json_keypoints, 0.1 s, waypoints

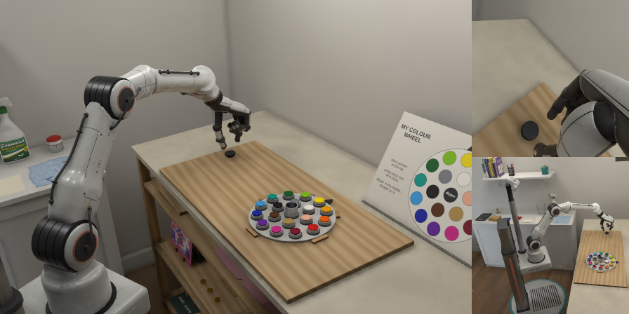R 821 94 84, -1 -1 -100, 99 -14 -1, 29, tips 21 32 176, 22 102 178, 9 62 105, -14 57 93, -31 56 84. Base. Camera -442 -905 805, 71 55 -44, 58 -81 -7
{"arm": {"points": [822.5, 94.8, 204.1, 797.4, 97.4, 84.3, 845.4, 90.5, 83.9], "thumb": [21.0, 31.9, 176.2], "index": [21.5, 101.6, 177.9], "middle": [9.1, 61.9, 105.2], "ring": [-14.2, 57.1, 93.4], "little": [-30.6, 55.6, 84.4]}, "base": [0.0, 0.0, 0.000]}

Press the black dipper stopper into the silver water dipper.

{"arm": {"points": [829.1, 108.0, 183.5, 805.6, 111.5, 63.3, 854.3, 104.1, 63.6], "thumb": [21.2, 32.2, 176.3], "index": [21.4, 101.2, 177.8], "middle": [9.0, 63.0, 104.5], "ring": [-14.2, 57.9, 93.5], "little": [-29.6, 55.6, 84.3]}}
